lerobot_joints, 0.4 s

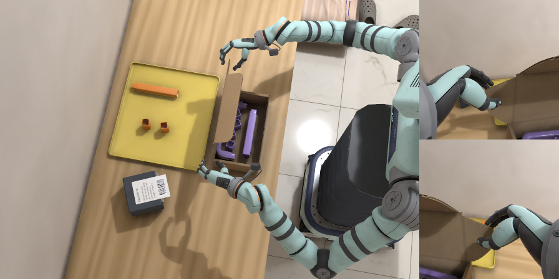R joints 36 34 -8 104 55 -62 70, 619 -175 970, 35 66 -66, 94 -23 26, 30, tips 13 18 104, 18 61 105, 3 60 105. L joints 38 40 -16 105 52 -58 79, 619 166 971, 36 -66 -66, -93 -25 -26, 30, tips 13 -18 104, 18 -61 105, 3 -61 105. Torso joints 221. Base. Camera 517 577 2567, 7 -29 -95, -98 -18 -2
{"right_j1.pos": 35.6, "right_j2.pos": 33.7, "right_j3.pos": -8.1, "right_j4.pos": 104.1, "right_j5.pos": 55.3, "right_j6.pos": -62.1, "right_j7.pos": 69.6, "right_grip.pos": 37, "right_thumb_x.pos": 12.8, "right_thumb_y.pos": 18.1, "right_thumb_z.pos": 104.4, "right_index_x.pos": 17.5, "right_index_y.pos": 60.6, "right_index_z.pos": 105.0, "right_middle_x.pos": 3.5, "right_middle_y.pos": 60.5, "right_middle_z.pos": 104.8, "left_j1.pos": 37.9, "left_j2.pos": 40.1, "left_j3.pos": -15.8, "left_j4.pos": 105.0, "left_j5.pos": 51.7, "left_j6.pos": -57.8, "left_j7.pos": 78.8, "left_grip.pos": 38, "left_thumb_x.pos": 12.6, "left_thumb_y.pos": -17.7, "left_thumb_z.pos": 104.3, "left_index_x.pos": 18.1, "left_index_y.pos": -60.9, "left_index_z.pos": 105.1, "left_middle_x.pos": 3.1, "left_middle_y.pos": -60.5, "left_middle_z.pos": 105.3, "t1.pos": 221.3, "forward.pos": 0.0, "left.pos": 0.0, "turn_left.pos": 0.0}

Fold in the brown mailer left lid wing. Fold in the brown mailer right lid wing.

{"right_j1.pos": 35.6, "right_j2.pos": 33.4, "right_j3.pos": -8.3, "right_j4.pos": 104.0, "right_j5.pos": 54.9, "right_j6.pos": -62.0, "right_j7.pos": 69.6, "right_grip.pos": 37, "right_thumb_x.pos": 12.6, "right_thumb_y.pos": 17.9, "right_thumb_z.pos": 105.0, "right_index_x.pos": 17.5, "right_index_y.pos": 60.7, "right_index_z.pos": 105.0, "right_middle_x.pos": 3.4, "right_middle_y.pos": 60.6, "right_middle_z.pos": 104.8, "left_j1.pos": 37.7, "left_j2.pos": 39.9, "left_j3.pos": -15.9, "left_j4.pos": 105.1, "left_j5.pos": 51.4, "left_j6.pos": -57.7, "left_j7.pos": 78.9, "left_grip.pos": 38, "left_thumb_x.pos": 12.6, "left_thumb_y.pos": -18.1, "left_thumb_z.pos": 104.4, "left_index_x.pos": 18.1, "left_index_y.pos": -61.1, "left_index_z.pos": 105.2, "left_middle_x.pos": 3.1, "left_middle_y.pos": -60.6, "left_middle_z.pos": 105.1, "t1.pos": 221.3, "forward.pos": 0.0, "left.pos": -0.1, "turn_left.pos": 0.0}
